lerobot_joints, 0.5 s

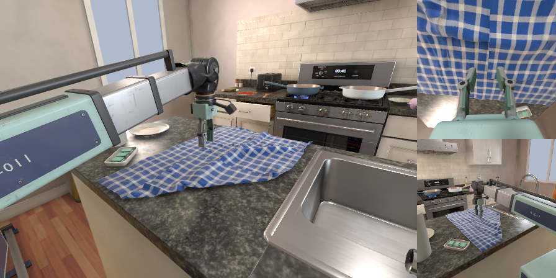R joints -14 101 97 97 1 -99 86, 679 159 985, 2 2 -100, -95 -32 -2, 42. Torso joints 602. Base. Camera 283 -311 1232, 61 70 -37, 75 -66 -3
{"j1.pos": -13.8, "j2.pos": 100.6, "j3.pos": 97.2, "j4.pos": 97.2, "j5.pos": 1.2, "j6.pos": -99.3, "j7.pos": 85.6, "grip.pos": 44, "t1.pos": 601.7, "forward.pos": 0.0, "left.pos": 0.0, "turn_left.pos": 0.0}

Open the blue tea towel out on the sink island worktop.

{"j1.pos": -16.1, "j2.pos": 100.9, "j3.pos": 89.4, "j4.pos": 89.4, "j5.pos": -0.1, "j6.pos": -100.8, "j7.pos": 93.6, "grip.pos": 44, "t1.pos": 601.7, "forward.pos": 0.0, "left.pos": 0.0, "turn_left.pos": 0.0}
